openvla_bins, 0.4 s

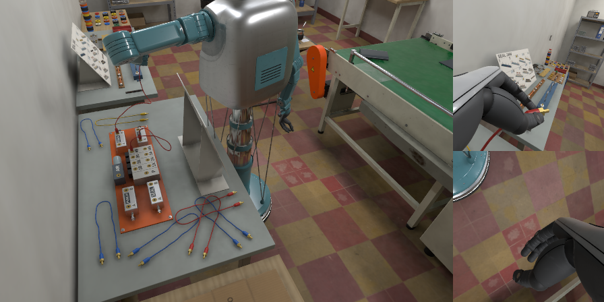R 409 -135 1946, 59 79 18, -38 7 92, 25, tips 15 27 124, 21 67 125, 4 67 126. L -399 -462 1473, 27 -8 96, 91 37 -22, 2, tips 19 -35 124, 16 -58 125, 7 -45 64. Base. Camera 1795, 2 -75 -67

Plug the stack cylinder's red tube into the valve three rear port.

128 128 128 128 128 128 67 128 128 128 128 128 128 128 128 128 128 128 128 128 128 128 0 128 128 128 128 128 128 128 128 128 82 145 127
